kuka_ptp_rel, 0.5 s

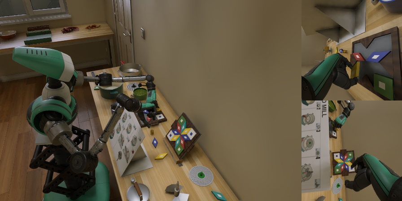R joints 66 56 -19 105 74 -91 -33, 542 -307 316, 37 -26 -89, 57 82 0, 28, tips 15 17 125, 15 77 126, 6 44 74, -10 40 66, -21 39 59. L joints 73 20 -49 52 89 -84 -114, 643 100 71, 43 -18 -89, 56 82 11, 17, tips 15 -25 124, 16 -69 125, 6 -45 63, -10 -43 56, -22 -42 51. Torso joints 235. Base. Camera 400 -1152 1073, 13 80 -59, 98 -18 -2

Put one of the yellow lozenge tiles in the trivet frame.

R: GRIP(28.1)
L: PTP_REL {A1 -1.10, A2 -0.59, A3 -0.04, A4 -1.32, A5 -0.44, A6 1.10, A7 -1.53}
L: GRIP(1.8)
